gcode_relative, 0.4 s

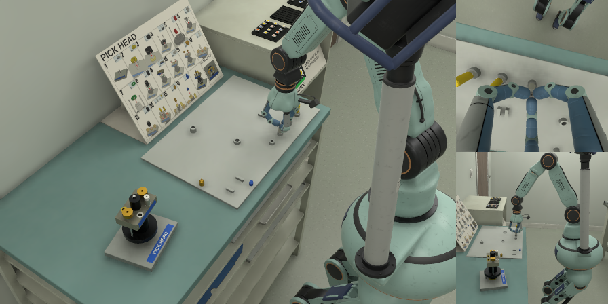R 370 -43 40, 0 0 -100, 11 99 0, 7, tips 0 -12 132, 10 5 132, -10 5 132. Base. Camera -285 889 1041, 49 -52 -70, -72 -69 1

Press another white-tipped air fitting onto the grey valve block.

G91 G1 X-1.6 Y30.5 Z28.1 A0.0 B0.0 C0.7 S0.0
M100 (thumb) 0.0 1.2 -0.7
M100 (index) -1.3 -1.1 -1.3
M100 (middle) 2.0 -0.2 -0.7
